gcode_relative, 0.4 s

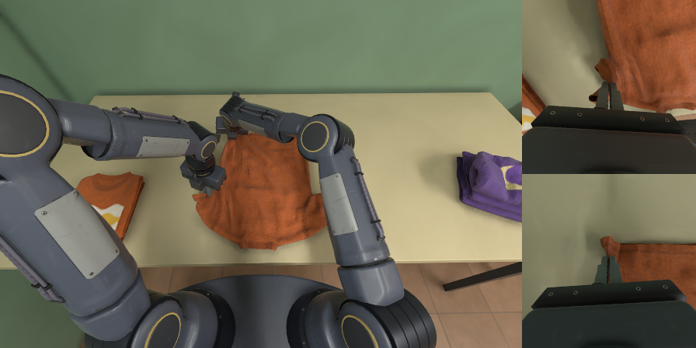R 690 115 42, 46 17 -87, 8 -99 -15, 3. L 409 159 85, 3 8 -100, -37 -93 -8, 3. Base. Head 0 54. Camera 46 1 680, 58 0 -81, 0 -100 0

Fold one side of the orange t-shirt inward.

T1 G91 G1 X0.0 Y-21.6 Z6.2 A4.5 B0.7 C2.5 S0.0
T2 G91 G1 X-0.1 Y-53.3 Z15.6 A2.5 B-0.8 C9.1 S0.0
